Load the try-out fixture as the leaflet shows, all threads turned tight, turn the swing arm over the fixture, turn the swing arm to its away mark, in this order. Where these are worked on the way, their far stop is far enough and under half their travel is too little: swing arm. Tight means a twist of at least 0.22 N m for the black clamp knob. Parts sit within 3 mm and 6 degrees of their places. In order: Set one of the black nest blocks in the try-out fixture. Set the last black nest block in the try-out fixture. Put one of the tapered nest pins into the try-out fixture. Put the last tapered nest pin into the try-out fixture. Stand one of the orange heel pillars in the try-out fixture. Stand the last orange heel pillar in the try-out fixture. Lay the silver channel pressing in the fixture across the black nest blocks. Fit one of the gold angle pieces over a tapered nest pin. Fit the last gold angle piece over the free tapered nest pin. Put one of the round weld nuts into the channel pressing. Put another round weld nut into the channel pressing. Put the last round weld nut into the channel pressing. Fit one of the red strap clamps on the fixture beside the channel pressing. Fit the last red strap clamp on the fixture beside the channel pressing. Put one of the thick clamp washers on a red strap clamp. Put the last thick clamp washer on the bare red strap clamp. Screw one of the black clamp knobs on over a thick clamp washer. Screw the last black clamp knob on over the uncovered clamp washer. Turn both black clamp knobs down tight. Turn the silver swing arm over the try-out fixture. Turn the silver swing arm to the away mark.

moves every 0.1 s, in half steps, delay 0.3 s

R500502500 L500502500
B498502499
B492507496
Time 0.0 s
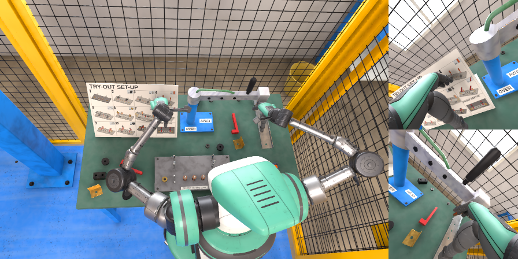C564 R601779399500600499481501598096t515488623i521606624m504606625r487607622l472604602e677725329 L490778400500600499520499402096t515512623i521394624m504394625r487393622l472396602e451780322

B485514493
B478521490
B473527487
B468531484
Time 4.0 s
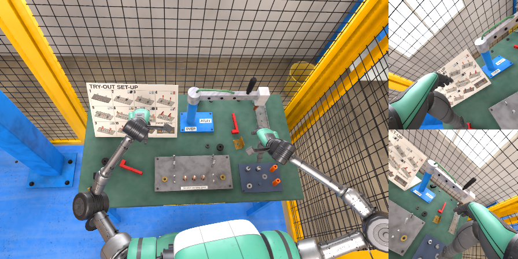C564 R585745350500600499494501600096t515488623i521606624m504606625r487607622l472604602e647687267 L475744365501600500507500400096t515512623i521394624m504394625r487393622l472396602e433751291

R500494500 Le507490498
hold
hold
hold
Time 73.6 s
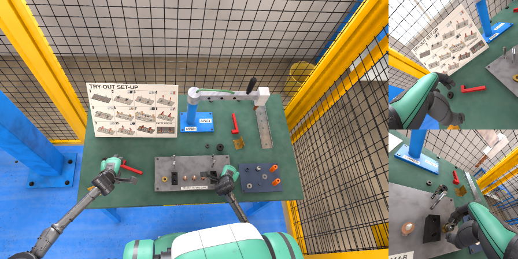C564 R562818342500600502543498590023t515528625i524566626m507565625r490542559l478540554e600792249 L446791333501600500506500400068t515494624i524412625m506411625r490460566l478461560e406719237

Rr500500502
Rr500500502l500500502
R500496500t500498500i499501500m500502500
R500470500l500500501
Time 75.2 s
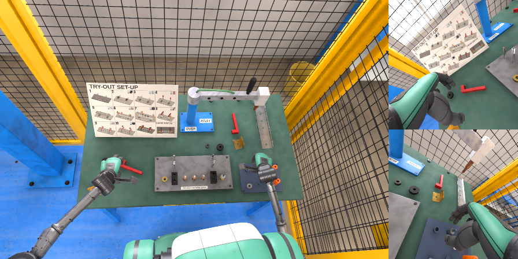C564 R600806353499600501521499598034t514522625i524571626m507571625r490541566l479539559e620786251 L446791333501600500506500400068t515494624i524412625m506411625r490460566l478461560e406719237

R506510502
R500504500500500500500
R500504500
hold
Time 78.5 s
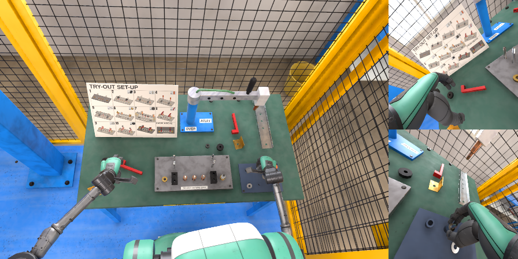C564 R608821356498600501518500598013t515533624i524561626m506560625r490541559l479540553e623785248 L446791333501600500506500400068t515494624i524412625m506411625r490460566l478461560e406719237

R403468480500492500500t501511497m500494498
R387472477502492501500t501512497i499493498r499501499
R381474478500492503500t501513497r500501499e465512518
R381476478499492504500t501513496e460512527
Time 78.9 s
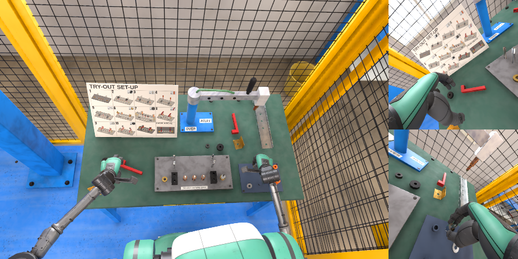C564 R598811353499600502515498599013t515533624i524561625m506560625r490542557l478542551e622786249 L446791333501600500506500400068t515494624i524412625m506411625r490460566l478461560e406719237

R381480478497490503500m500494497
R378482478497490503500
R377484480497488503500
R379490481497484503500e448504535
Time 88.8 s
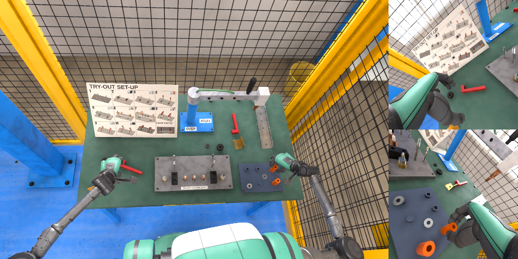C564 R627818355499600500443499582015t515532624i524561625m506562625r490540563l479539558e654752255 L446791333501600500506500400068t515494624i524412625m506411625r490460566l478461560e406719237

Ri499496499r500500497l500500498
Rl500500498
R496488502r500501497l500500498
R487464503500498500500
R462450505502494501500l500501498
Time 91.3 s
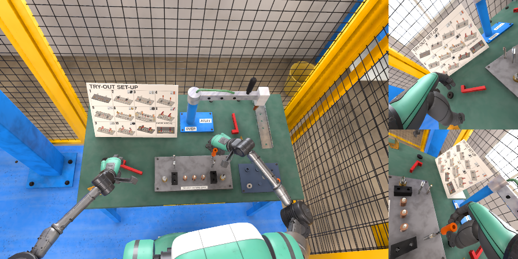C564 R549795364499600501423499564015t514531624i523561625m506562625r490543556l478542550e624767288 L446791333501600500506500400068t515494624i524412625m506411625r490460566l478461560e406719237

R502510501
R500512503499500502500
R499512502
R498512499
R500512497
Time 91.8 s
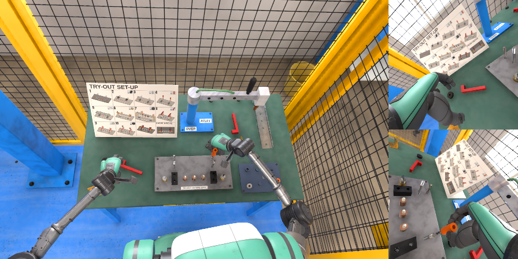C564 R549796365499600501423499564015t514531624i523561625m506562625r490543556l478542550e624768288 L446791333501600500506500400068t515494624i524412625m506411625r490460566l478461560e406719237

R501510498
hold
hold
hold
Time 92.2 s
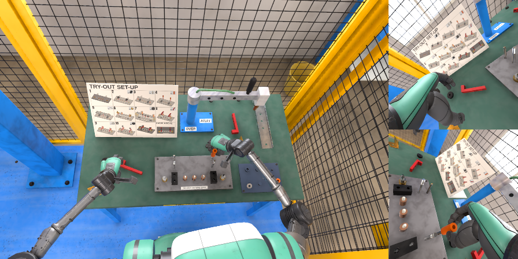C564 R549798365498600500423499564015t514531624i523561625m506562625r490543556l478542550e624768287 L446791333501600500506500400068t515494624i524412625m506411625r490460566l478461560e406719237

R500520500
R500536500
R500544500
R498542499
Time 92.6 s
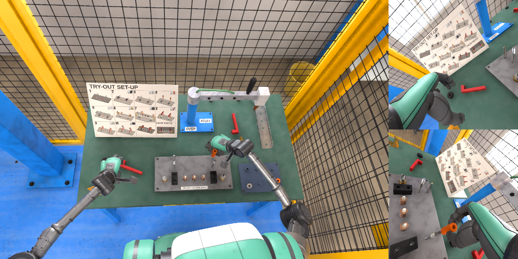C564 R549799365498600500424498564015t514531624i523561625m506562625r490543556l478542550e624768287 L446791333501600500506500400068t515494624i524412625m506411625r490460566l478461560e406719237

R498544499
R501542498
R501536498
R501528498t501507498i500497499m500496498
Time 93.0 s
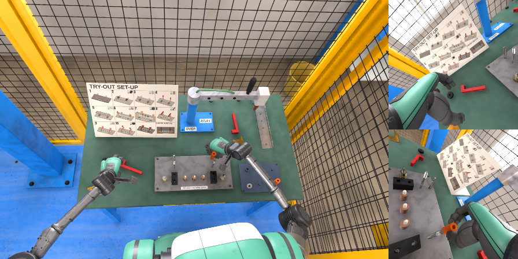C564 R549808365498600500424499564015t514531624i523561625m506562625r490543556l478542550e623770286 L446791333501600500506500400068t515494624i524412625m506411625r490460566l478461560e406719237

R501516498t500502500i500499500m500498500
Rt500499500i500501500m500501500
Rt500498500
Rt500498500i500502500m500502500
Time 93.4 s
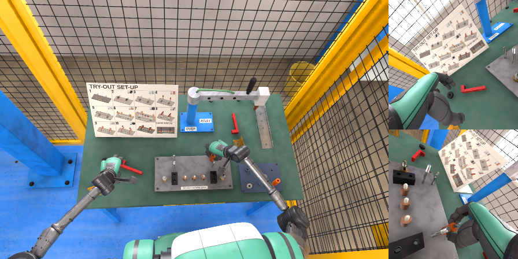C564 R549814365498600500424498564016t514532624i524561625m506563625r490543556l478542550e622772284 L446791333501600500506500400068t515494624i524412625m506411625r490460566l478461560e406719237

Rt500497500i500502500m500502500
Ri500503500m500502500
hold
Rr500498502l500499502
Ri500501500r500499504l500498505
Rt501499500i500501500r500498507l500499504
Rl501499506
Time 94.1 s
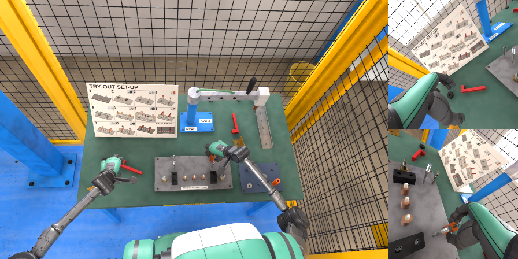C564 R549814364498600500424498564024t514527624i524565625m506566626r490543556l478542550e622772284 L446791333501600500506500400068t515494624i524412625m506411625r490460566l478461560e406719237

Rr500499503
Rr500500502l501499504
Rr500500502
R500498500t500498500i500502500m500503500r500500502
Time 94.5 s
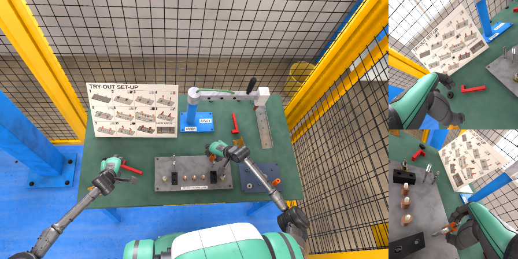C564 R549814365498600500424498564025t515527624i524566625m506566626r490541562l478540557e622772284 L446791333501600500506500400068t515494624i524412625m506411625r490460566l478461560e406719237

R499472502r500500502
R502446501t500498500i500503500
R514444496t500496500i500504500m500504500
R530456488
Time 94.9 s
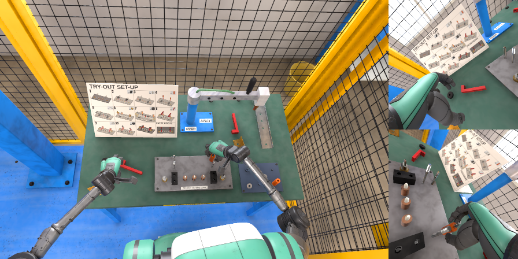C564 R549813364498600500424499564027t515526624i524567625m506568626r490541565l479539559e622772284 L446791333501600500506500400068t515494624i524412625m506411625r490460566l478461560e406719237

R563472476501500498500
R596488465501502498500i500501500
R611500459
R617506458499500502500
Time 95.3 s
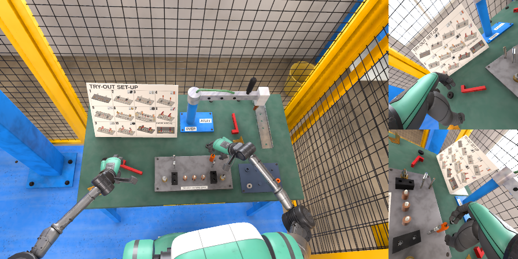C564 R554802363498600501424498564035t515522624i524572625m506572626r490541566l479539560e626769284 L446791333501600500506500400068t515494624i524412625m506411625r490460566l478461560e406719237

R615508460
R615510460
R615510457497498500500
R612510457
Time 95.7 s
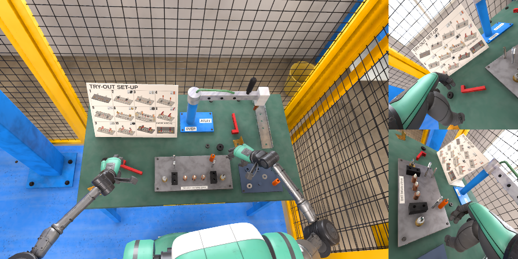C564 R581802353498600501424497565036t515521624i524572625m506572626r490541566l479539560e647759267 L446791333501600500506500400068t515494624i524412625m506411625r490460566l478461560e406719237

R600508463
R585508469498498499500e535386479
R575508471e524348509
R581512473e506352521
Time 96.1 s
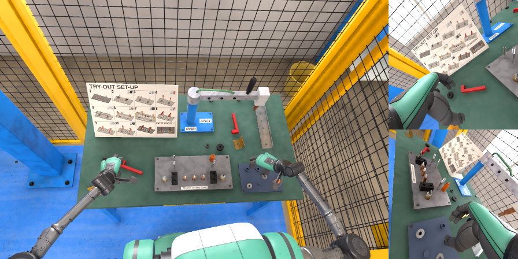C564 R603804346497600501424497565036t515521624i524572625m506572626r490541566l479539560e657746257 L446791333501600500506500400068t515494624i524412625m506411625r490460566l478461560e406719237

R593516478498502499500e497402510
R574526483498502499500
R542528490
R517522495
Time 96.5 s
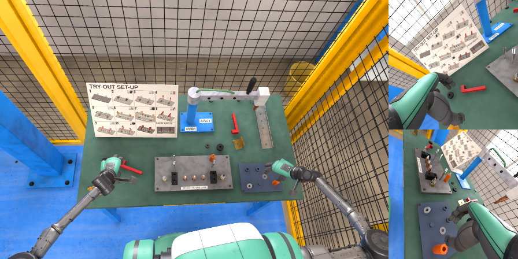C564 R621806339498600500424498565036t515521624i524572625m506572626r490541566l479539560e661718257 L446790333501600500506500400068t515494624i524412625m506411625r490460566l478461560e406719237

R507512498
hold
hold
hold
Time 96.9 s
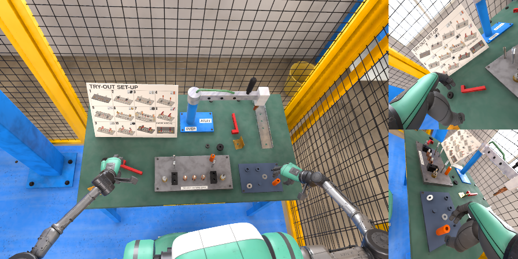C564 R630811338498600500424498565036t515521624i524572625m506572626r490541566l479539560e661716256 L446790333501600500506500400068t515494624i524412625m506411625r490460566l478461560e406719237

hold
R497524500
R494542498t500503500i500497500m500497500
R497540497t500504500i500498500
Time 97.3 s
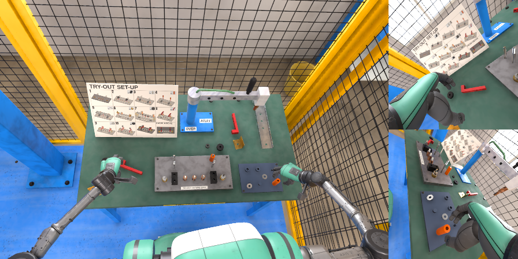C564 R630810338498600500424499565036t515521624i524572625m506572626r490541566l479539560e661716256 L446791333501600500506500400068t515494624i524412625m506411625r490460566l478461560e406719237

R499526502t501509499i500496500m500495499r500500498l500500498
R499516502t500501500i500499500m500499500r500499500l500501500
Ri500499500l500500501
Rr500500501l500500501
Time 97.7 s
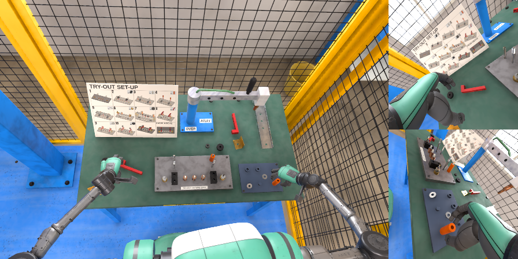C564 R629817337498600500424499565031t515524624i524570625m506570626r490541566l479539559e662723256 L446791333501600500506500400068t515494624i524412625m506411625r490460566l478461560e406719237

Rt500501500i500497500m500497500
Rt500508500i500492500m500491500
Rt500502500i500499500m500499500
R500502500t500507498i499497499m500497498r500500499l500500499
Rt500502500i500496500m500496500r500500501l501500500
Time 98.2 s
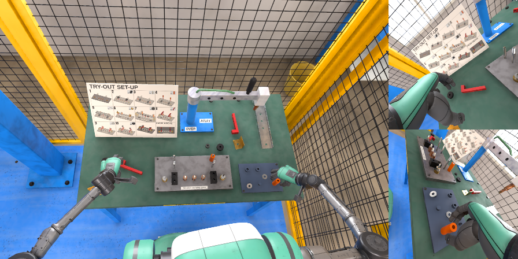C564 R629818338498600500424499565029t515525624i524568625m506569626r490540566l479539560e662725255 L446791333501600500506500400068t515494624i524412625m506411625r490460566l478461560e406719237

Rt500503500i500496500m500495500r500500501
Rt500496501i500496501m500502501
Rt500503499i500499499m500499499
Rt501509498i499497499m500496498r500500498l500500498
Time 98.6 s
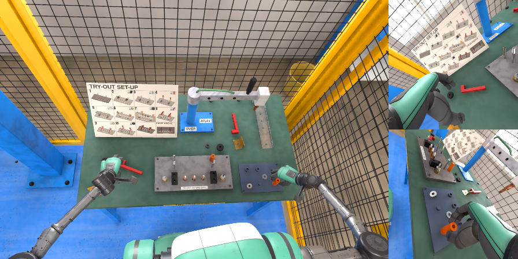C564 R629818337498600500424499565017t515531624i524562625m506563625r490540566l479539559e662725255 L446791333501600500506500400068t515494624i524412625m506411625r490460566l478461560e406719237

Rt501511497i499496498m500494498r500500497
Rt501508498l500500497
Rt501508498i499495498r500500497
Rr500500497l501500497
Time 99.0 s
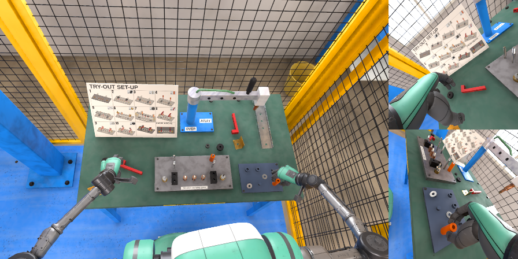C564 R629818337498600500424499565015t515532624i523561625m506562625r490540565l479539558e662725255 L446791333501600500506500400068t515494624i524412625m506411625r490460566l478461560e406719237

Rr500500497
Rr500500497l501501498
R497498500r500500497l500500498
R487476503
R472454509t500509497i500496499r499501498l500500498
